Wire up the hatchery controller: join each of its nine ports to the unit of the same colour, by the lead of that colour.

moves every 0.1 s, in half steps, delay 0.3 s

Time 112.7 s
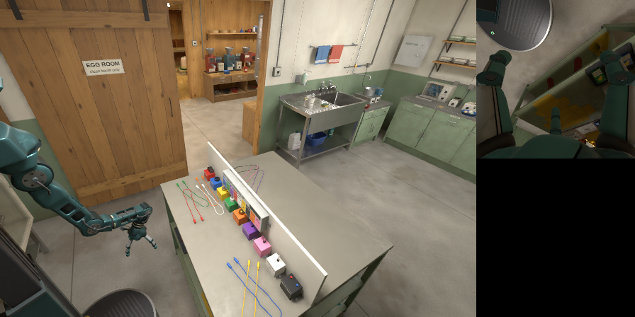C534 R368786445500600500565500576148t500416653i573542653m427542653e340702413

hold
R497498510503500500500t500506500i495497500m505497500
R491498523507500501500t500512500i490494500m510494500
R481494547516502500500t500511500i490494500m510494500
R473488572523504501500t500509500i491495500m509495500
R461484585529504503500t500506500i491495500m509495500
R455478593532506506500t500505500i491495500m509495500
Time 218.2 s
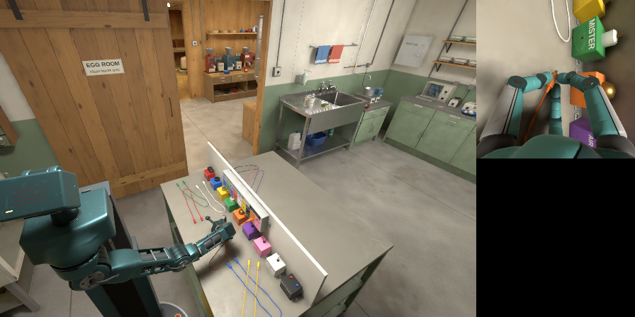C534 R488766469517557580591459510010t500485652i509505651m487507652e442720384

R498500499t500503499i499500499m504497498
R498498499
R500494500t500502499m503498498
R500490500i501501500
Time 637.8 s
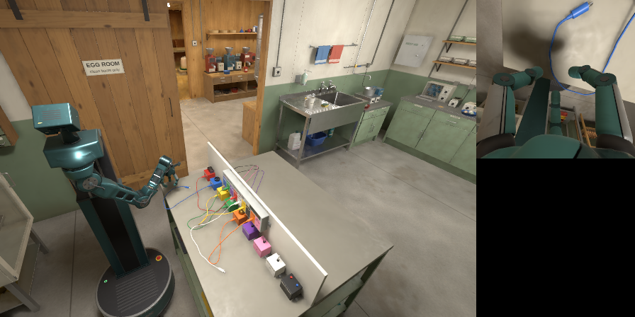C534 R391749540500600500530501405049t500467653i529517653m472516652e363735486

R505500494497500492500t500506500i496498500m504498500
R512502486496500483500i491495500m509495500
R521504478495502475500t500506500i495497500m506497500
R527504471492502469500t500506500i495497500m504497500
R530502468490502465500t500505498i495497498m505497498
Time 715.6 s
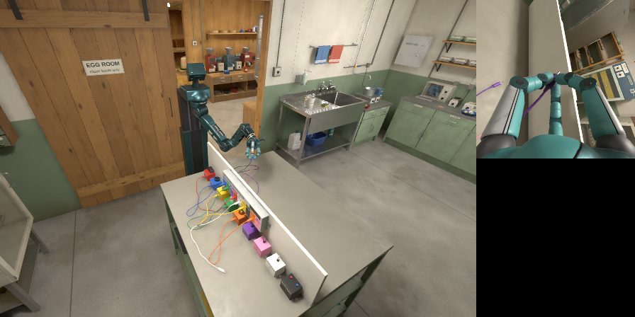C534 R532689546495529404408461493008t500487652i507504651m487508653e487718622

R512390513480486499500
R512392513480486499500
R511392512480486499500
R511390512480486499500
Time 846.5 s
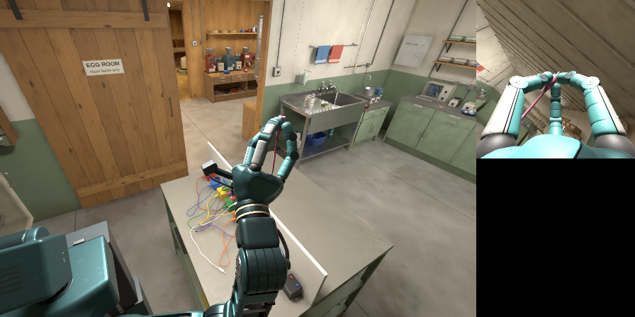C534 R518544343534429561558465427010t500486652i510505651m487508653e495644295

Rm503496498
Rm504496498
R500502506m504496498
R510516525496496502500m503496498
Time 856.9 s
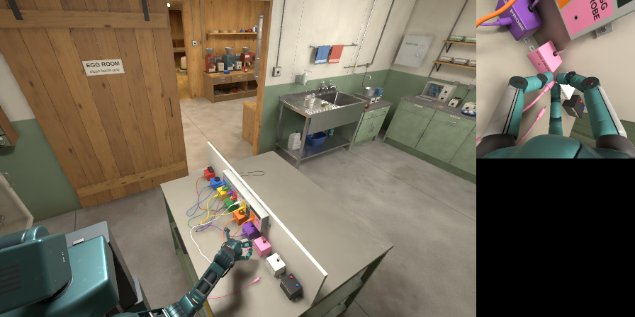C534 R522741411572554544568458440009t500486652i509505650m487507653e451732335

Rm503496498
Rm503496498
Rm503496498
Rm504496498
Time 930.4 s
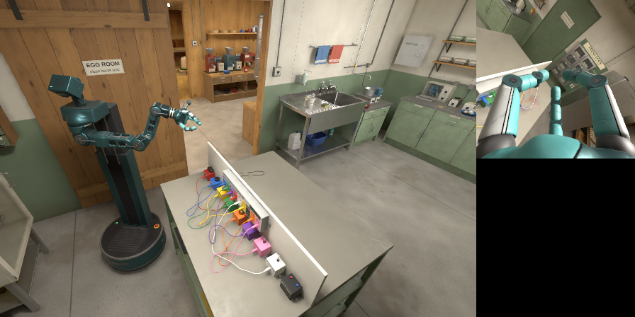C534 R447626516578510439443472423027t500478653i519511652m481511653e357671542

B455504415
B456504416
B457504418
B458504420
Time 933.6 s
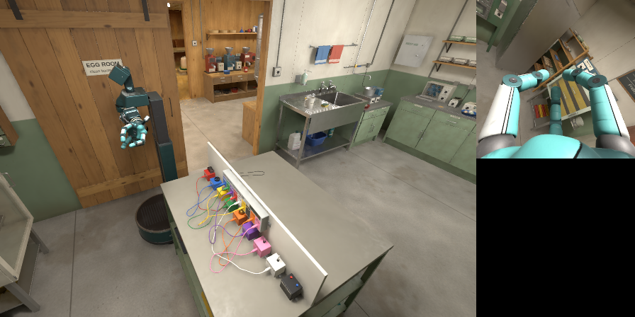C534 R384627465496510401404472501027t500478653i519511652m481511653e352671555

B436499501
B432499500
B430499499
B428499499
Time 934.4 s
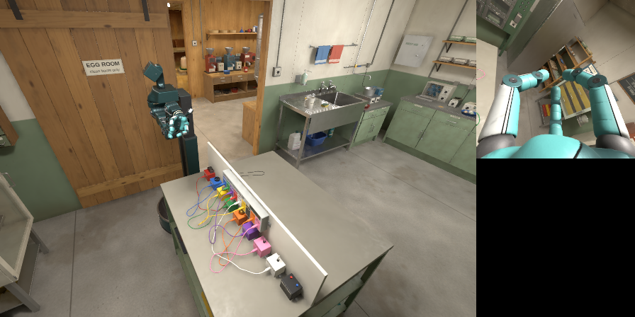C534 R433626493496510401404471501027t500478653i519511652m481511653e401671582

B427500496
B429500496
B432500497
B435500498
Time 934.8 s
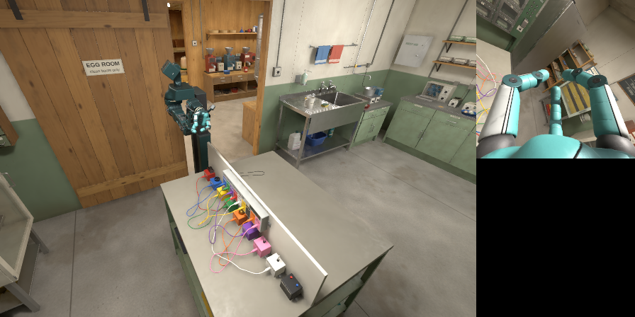C534 R459626508496510401404471501027t500478653i519511652m481511653e427671597

B438500498
B442500498
B447500498
B453500498
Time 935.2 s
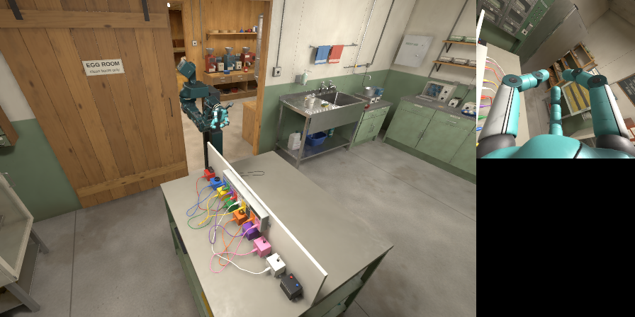C534 R483626521495510401404471502027t500478653i519511652m481511653e451671611

B459500499
B465500499
B471500499
B477500500
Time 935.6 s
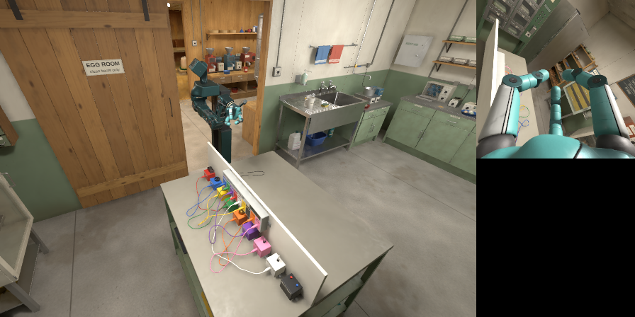C534 R500626531494510401404471503027t500478653i519511652m481511653e469671621

B484500500
B491500500
hold
hold
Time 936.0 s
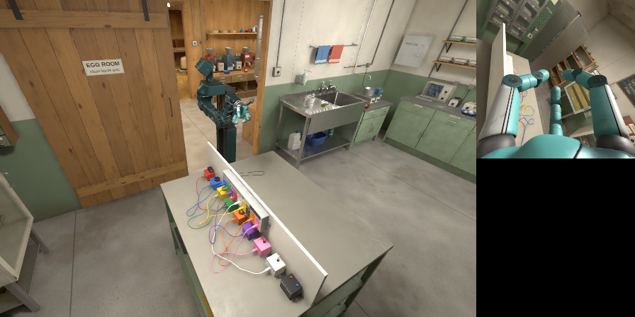C534 R509626536494510401404471503027t500478653i519511652m481511653e478671625

hold
hold
hold
R502520513503506500500
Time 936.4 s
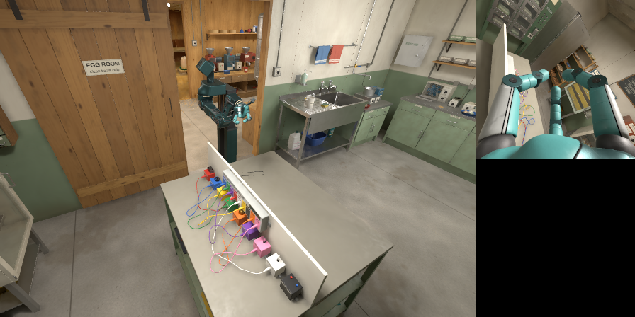C534 R509626536494510401404472503027t500478653i519511652m481511653e479671626

R500544521506512500500
R500570531508518497500
R499586541511522496500
R499598547513524498500
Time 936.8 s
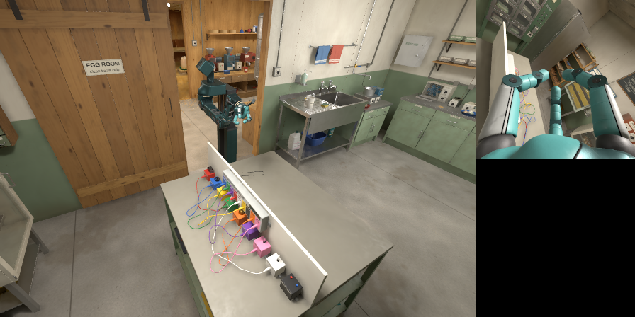C534 R509631538490512401404472506027t500478653i519511652m481511653e480675627

R499600547513526498500
R498602548514528496500
R498600548514526496500
R498600546514526496500
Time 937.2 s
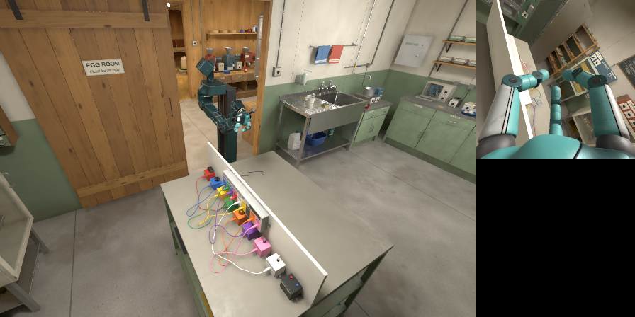C534 R508651547475520405406473519027t500478653i519511652m481511653e486690634

R498600546513526498500
R499602547513526498500
R499602547512528495500
R498600546512528495500
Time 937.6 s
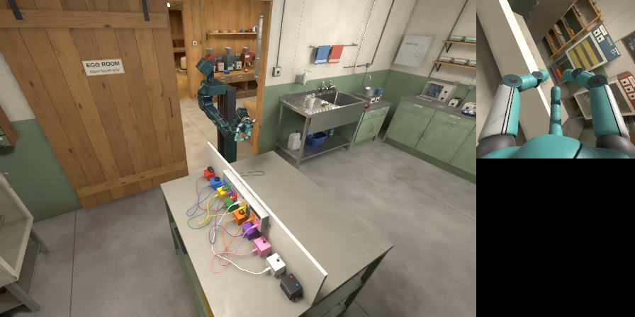C534 R507673558458530414410473534027t500478653i519511652m481511653e489703643

R498600546514526496500
R497600547514526496500
R497602547513526498500
R499602547513526498500
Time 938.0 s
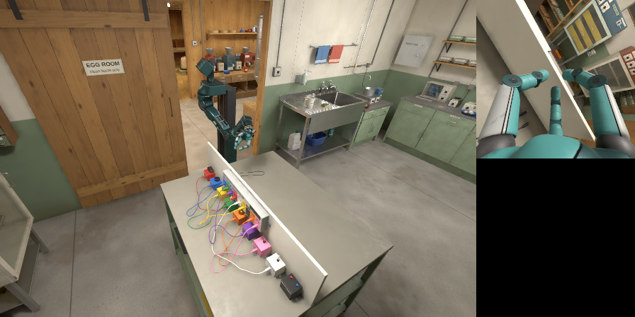C534 R506694568444539427417472549027t500478653i519511652m481511653e490713652

R498602546514526496500
R498600546514526496500
R498600546514526496500
R498602546514526496500
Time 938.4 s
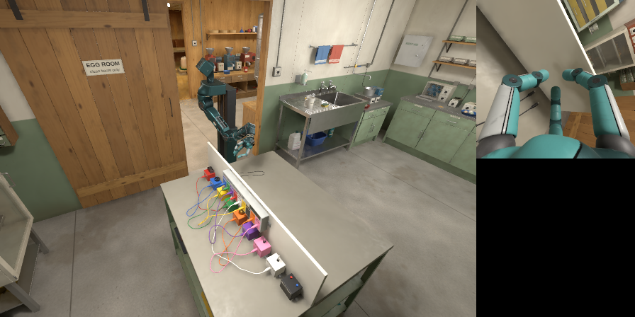C534 R505716578432546443427468561027t500478653i519511652m481511653e489719658

R498602546512524495500
R496600544512524495500
R496594541512524495500
R497576534511520496500
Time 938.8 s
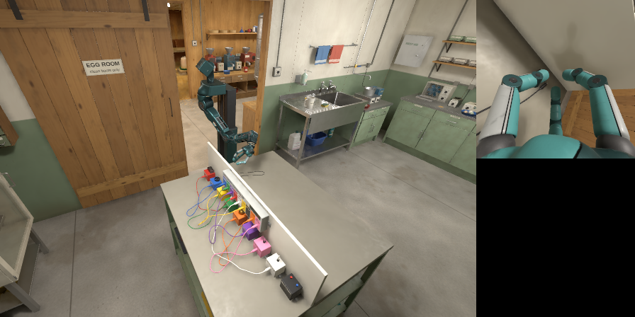C534 R504738588424553462439464570027t500478653i519511652m481511653e489723662

R499556526507514498500
R500528516504508498500
R499510504
R500500500
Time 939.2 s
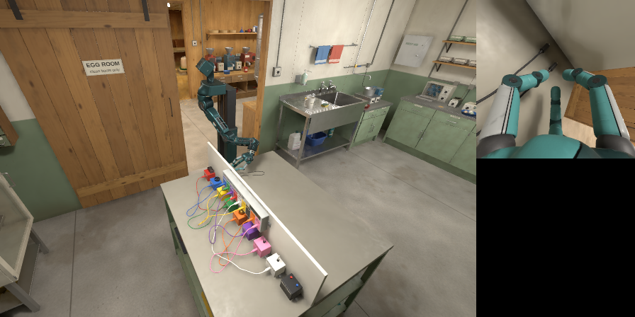C534 R504755596421557477449459576027t500478653i519511652m481511653e489724663

hold
hold
hold
hold
R498500499
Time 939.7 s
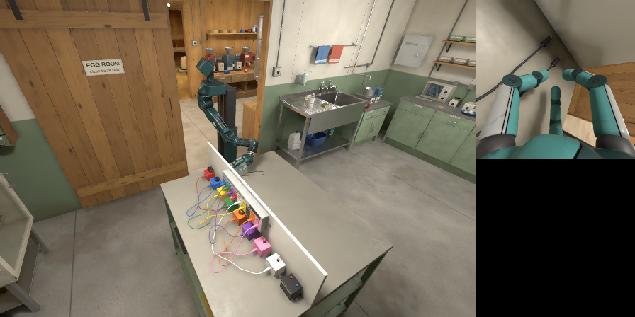C534 R504756597421557478450459576027t500478653i519511652m481511653e489724663

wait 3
R490502497
R477506493
R459512489500502500500
R446514486500504500500
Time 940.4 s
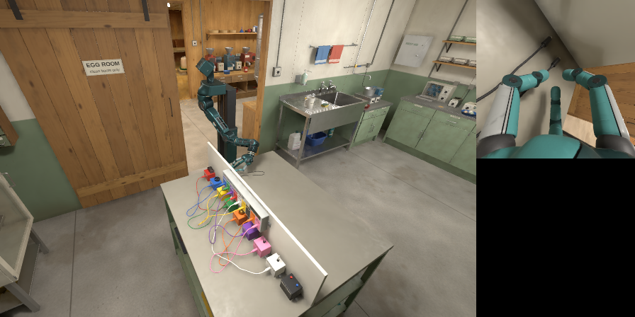C534 R504756597421557478450459576027t500478653i519511652m481511653e488724663

R441518483500504500500
R446520486500504500500
R461522490
R474522494
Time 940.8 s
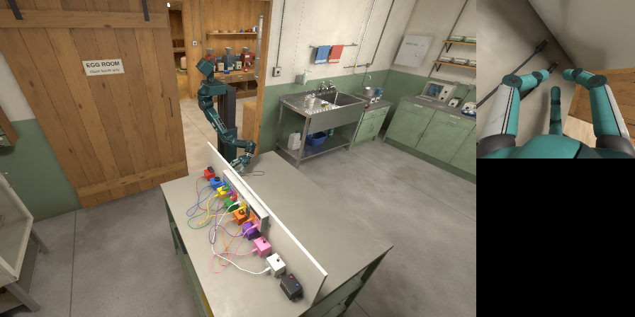C534 R494759594421557480451459577027t500478653i519511652m481511653e482729663

R487516497
R493512499
R498512499
R500514500t500503500i498499500m503498500
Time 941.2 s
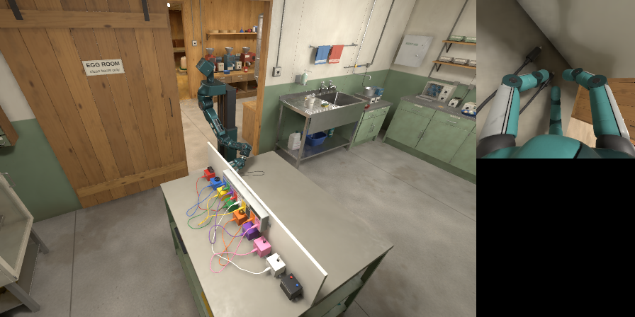C534 R487763592420557481452459577027t500478653i519511652m481511653e478732663

R500510500t500509500i493496500m508496500
R499508502t500502499i498499499m502499499
R500508500t500504499i494497498m505497498
R500508500t500503499i495497498m505497498
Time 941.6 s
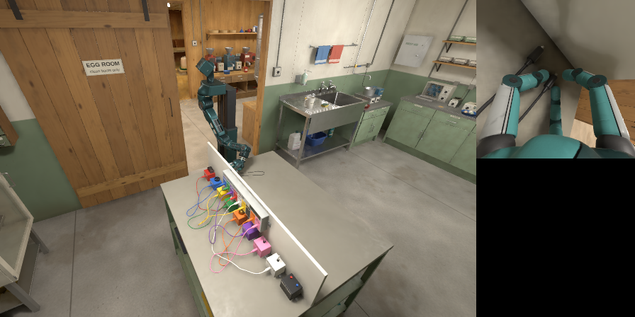C534 R486766592420557481452459578024t500481652i518510653m482510653e477732663

hold
hold
R499504502
R499502502
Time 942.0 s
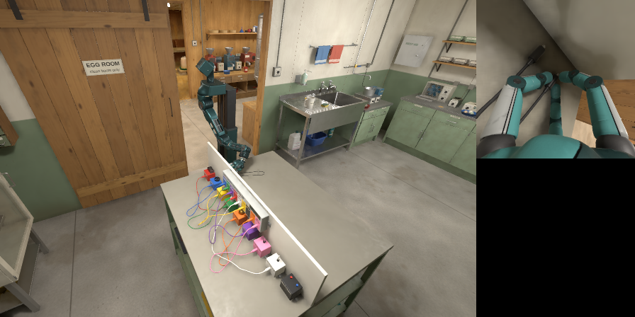C534 R486766592420557481452459578012t500486652i512507651m487507651e478732663

hold
hold
hold
R500498500t500503499i499499500
R500496500
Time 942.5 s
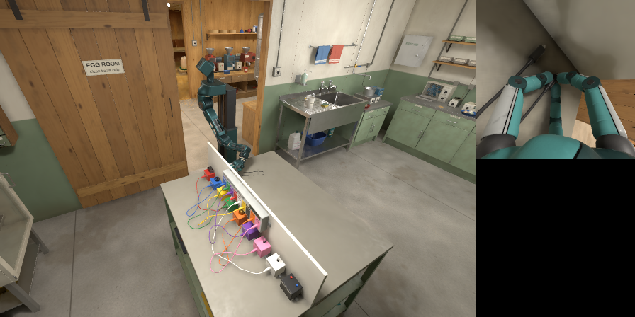C534 R486766592420557481452459578011t500486652i510506650m487507652e477732663

R500494500t500502499
R500490500i501500500m503498498
R500486500
R500484500
R500482500
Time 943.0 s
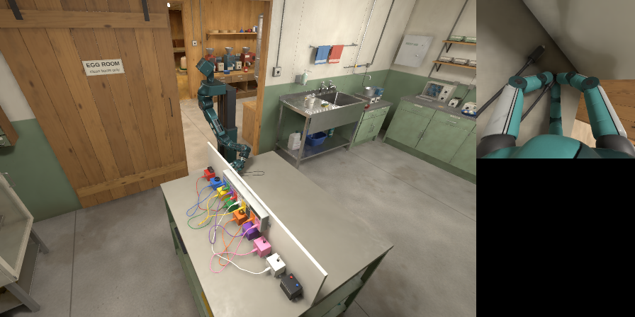C534 R486765592420557481452459577010t500485652i509505650m487507652e477732663

R499478502
R499466504
R498452509
R498436514
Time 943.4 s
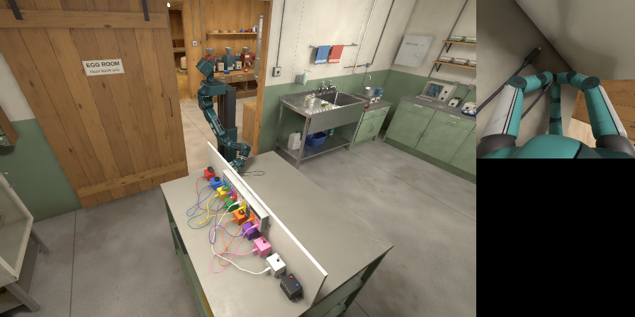C534 R486762592420557481452459577011t500485652i510506650m487507652e478731663

R497424519499498502500
R500414518495492503500
R505408515490486505500
R512400510486480507500
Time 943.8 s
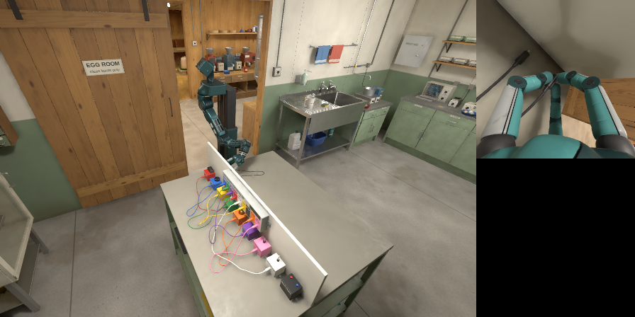C534 R486751594421557480451459577011t500485652i510506650m487507652e479731663

R516394506482476509500
R520392504481472510500t500504499i499499500m503498499
R520392501480472512500t500504498
R521390500480470512500i498499499m504497498
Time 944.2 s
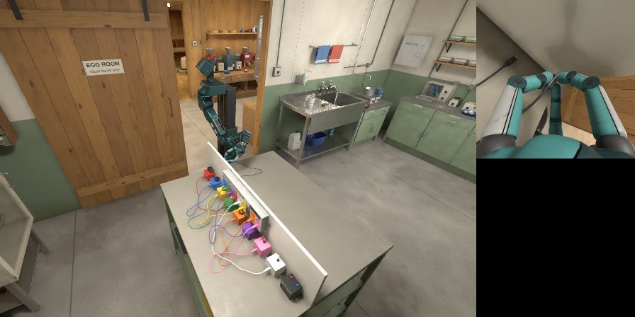C534 R488730596422553466443464574011t500485652i510506650m487507652e482730665

R521390500481470510500t500504498m505496498
R518390500479470509500
R518392500479470509500t500503499m504497498
R518392500480470512500t500502499i501501501
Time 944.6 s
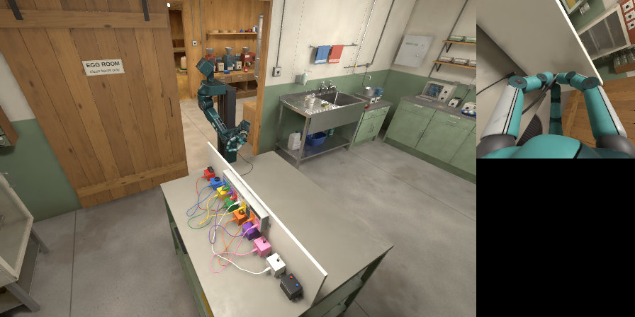C534 R492707596429541443430470565009t500486652i509505650m487508652e487727666

R518392500480472512500
R518392500479472509500t500503499
R518390500479470509500m503498499
R518390500479470509500
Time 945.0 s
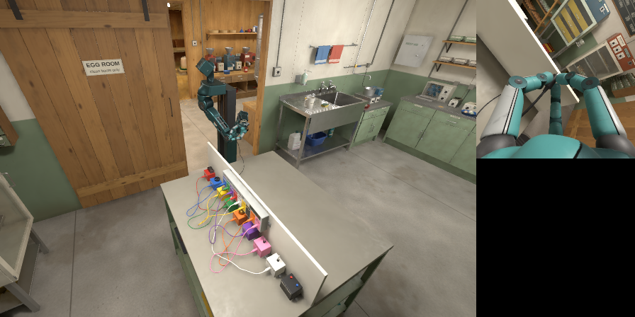C534 R497683596441526423419473552009t500486652i509505650m487507652e493721665

R517392499479470509500
R517392499480470512500
R517392499480470512500
R517392499479470509500
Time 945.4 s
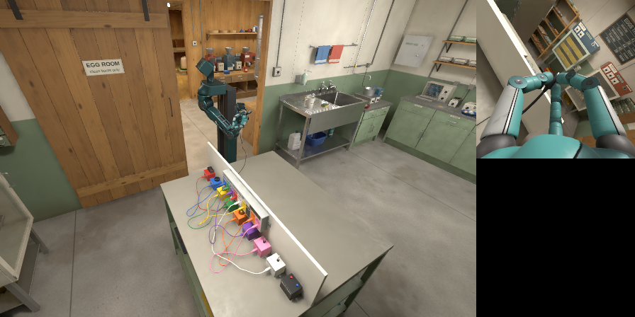C534 R501659595459511410411475538010t500486652i509505651m487508652e499712661

R517392499479470509500
R518390497479468509500
R517392496479468509500
R515392497479470509500
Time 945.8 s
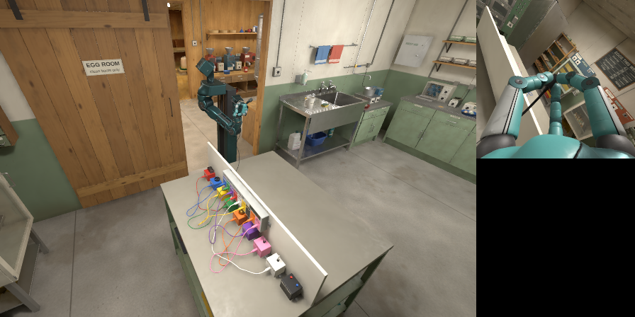C534 R506636595479495402406473521010t500486652i509505651m487508653e502698653

R518392497481470510500
R518390497479468509500
R518392497479468509500
R515392497479470509500
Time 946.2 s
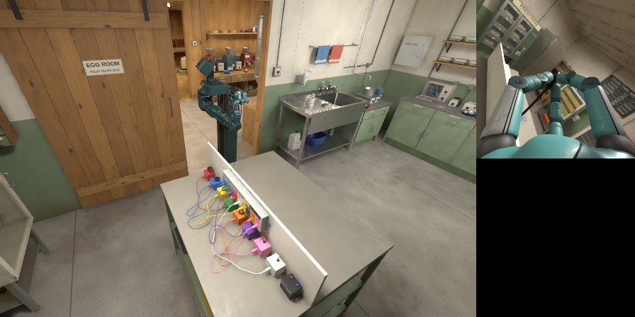C534 R510615594499481402405469507010t500486652i509505651m487508653e500686645

R515390497479470509500m505497498
R517396496479470509500
R515406497482472509500i499499499m505497497
R511430499486478507500t500504498m506497497
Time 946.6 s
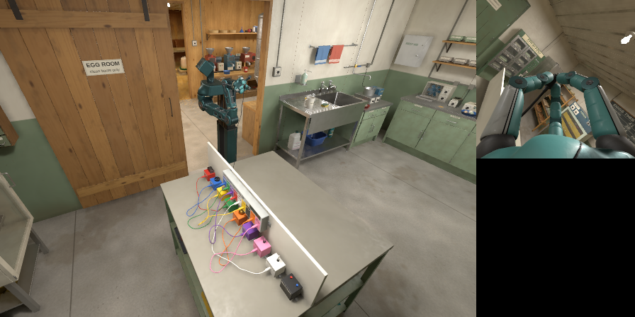C534 R514592594522468408408463491010t500486652i509505651m487508653e493668635

R507454498492486503500
R504480498496494502500
hold
R502500501
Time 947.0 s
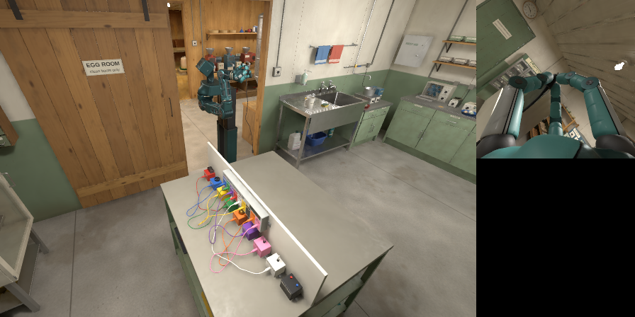C534 R518571593542458419413455478009t500486652i509505650m487507652e482652629

Rt500503499i501501501m504498498
hold
hold
hold
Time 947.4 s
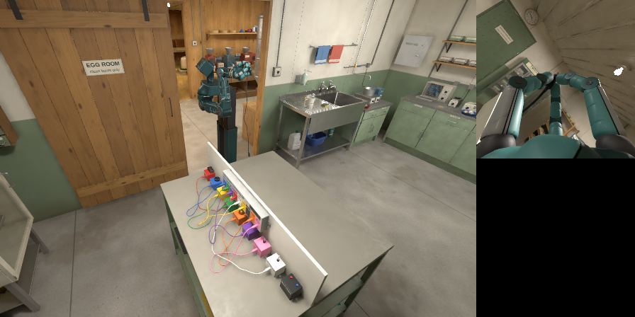C534 R519569593543458420414455477009t500486652i508505650m487507652e482651629

hold
hold
hold
hold
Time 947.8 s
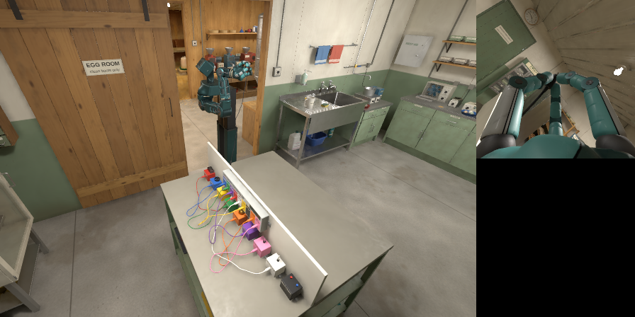C534 R518569593543458420414455477010t500486652i509505651m487507652e482651629

hold
hold
hold
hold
